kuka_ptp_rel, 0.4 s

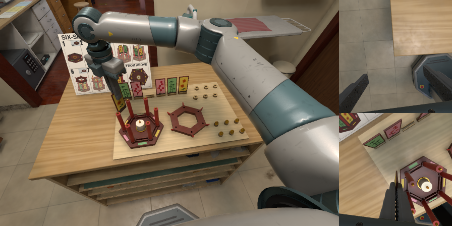R joints 91 5 -84 84 -90 96 -57, 601 79 160, 1 -1 -100, -70 -72 0, 3. L joints -9 113 14 127 110 -80 40, 409 443 228, 0 0 -100, 0 -100 0, 128. Torso joints 657. Base. Head -14 50. Camera 129 -16 577, 62 -16 -77, -25 -97 0

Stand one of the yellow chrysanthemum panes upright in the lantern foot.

R: PTP_REL {A1 -1.09, A2 0.26, A3 -0.61, A4 3.81, A5 -0.33, A6 -0.60, A7 -2.53}
R: GRIP(0.0)
